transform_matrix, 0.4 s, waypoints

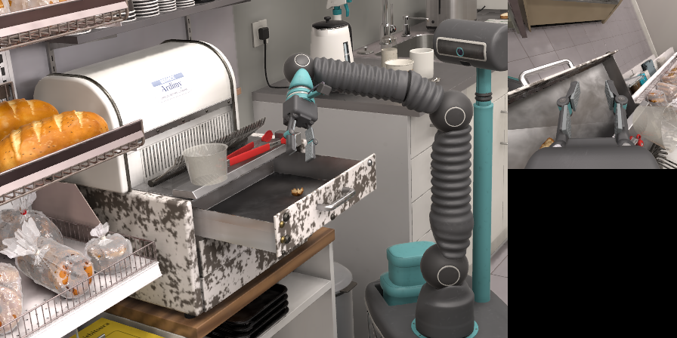R 165 -385 160, 74 -20 -65, 24 -82 52, 43. Camera 1938 -754 744, -94 14 -32, 17 98 -8
matrix: 0.635 0.237 0.735 0.165 0.533 -0.823 -0.195 -0.385 0.559 0.516 -0.649 0.160; gripper: 0.043

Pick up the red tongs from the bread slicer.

matrix: 0.705 -0.259 0.660 0.102 0.060 -0.906 -0.420 -0.431 0.707 0.335 -0.623 0.173
